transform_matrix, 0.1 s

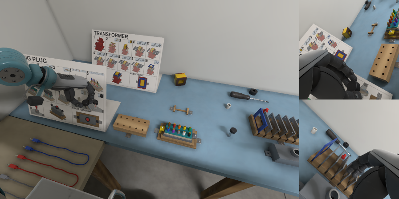R 455 -467 102, 21 0 -98, 98 3 21, 73, tips 15 3 125, 22 90 126, 4 91 125. L 377 334 198, 0 0 -100, -87 50 0, 18, tips 15 -29 124, 24 -62 125, 6 -62 125. Base. Head 15 48. Camera 120 20 577, 65 17 -74, 26 -97 0
right matrix: -0.034 0.978 0.208 0.455 0.999 0.034 0.005 -0.467 -0.002 0.208 -0.978 0.102; gripper: 0.073; thumb: 0.015 0.003 0.125; index: 0.022 0.090 0.126; middle: 0.004 0.091 0.125
left matrix: -0.496 -0.869 -0.001 0.377 -0.869 0.496 -0.002 0.334 0.002 0.000 -1.000 0.198; gripper: 0.018; thumb: 0.015 -0.029 0.124; index: 0.024 -0.062 0.125; middle: 0.006 -0.062 0.125
base: 0.000 0.000 0.000
head: 0.263 0.838

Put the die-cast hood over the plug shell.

right matrix: -0.032 0.978 0.208 0.456 0.999 0.032 0.003 -0.470 -0.004 0.208 -0.978 0.080; index: 0.021 0.090 0.126
left matrix: -0.496 -0.868 -0.001 0.378 -0.868 0.496 -0.001 0.335 0.002 0.000 -1.000 0.198; gripper: 0.003; thumb: 0.017 -0.040 0.121; index: 0.023 -0.056 0.124; middle: 0.006 -0.057 0.124
